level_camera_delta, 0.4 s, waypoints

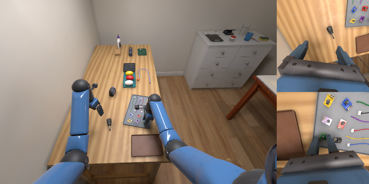R 50 816 509, -20 98 -3, -14 0 99, 30. L -265 651 481, 1 99 13, 89 5 -44, 94. Camera 856, 0 72 70, 100 0 0

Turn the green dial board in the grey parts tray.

R497520499501500500500 L500500500
